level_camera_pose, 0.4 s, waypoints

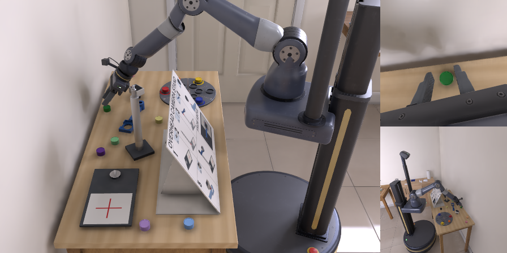R -345 845 1320, -60 79 -10, -15 1 99, 40. Base. Camera 898, 0 60 80, 100 0 0
R414711580440579490485501599040 B500500500

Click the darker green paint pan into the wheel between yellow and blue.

R414717580440579490485501599052
